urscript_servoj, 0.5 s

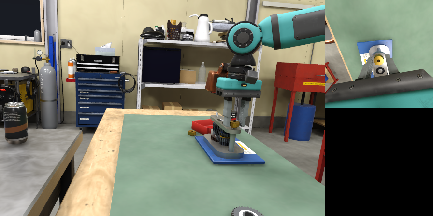R joints 48 2 101 0 77 54, 466 -457 927, 0 0 -100, 98 -21 0, 36. Camera 951 54 1098, -44 -87 -21, -90 44 5
servoj([0.8450, 0.0284, 1.7708, -0.0015, 1.3355, 0.9390])
rq_move(171)

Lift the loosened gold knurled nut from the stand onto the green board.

servoj([0.8450, 0.0286, 1.7697, -0.0016, 1.3370, 0.8659])
rq_move(255)
